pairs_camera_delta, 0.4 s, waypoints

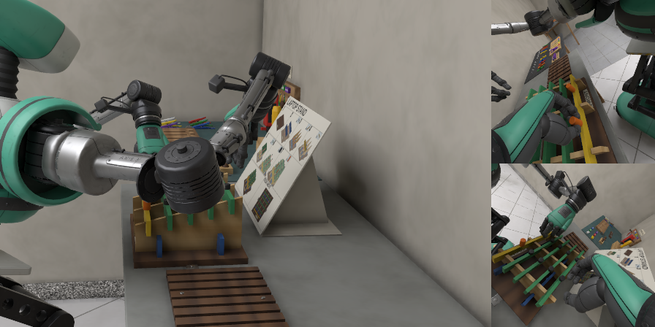R -19 -9 1476, -4 97 23, -42 -22 88, 22, tips 15 28 125, 23 65 125, 6 65 125, -10 41 66, -22 39 60. L -223 52 1594, -6 97 22, -35 -23 91, 7, tips 14 -35 124, 24 -59 126, 6 -56 125, -10 -43 56, -22 -42 51. Base. Camera 531, 3 -97 -23

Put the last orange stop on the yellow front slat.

R: position x=+0 y=+0 z=+0 grip=+1 thumb thumb_x=+0 thumb_y=+0 thumb_z=+0 index index_x=+0 index_y=-1 index_z=+0 ring ring_x=+0 ring_y=+0 ring_z=+0 little little_x=+0 little_y=+0 little_z=+0 | L: position x=+0 y=+0 z=+0 grip=+1 thumb thumb_x=+0 thumb_y=+1 thumb_z=+0 index index_x=+0 index_y=-1 index_z=+0 middle middle_x=+0 middle_y=-1 middle_z=+0 ring ring_x=+0 ring_y=+0 ring_z=+0 little little_x=+0 little_y=+0 little_z=+0
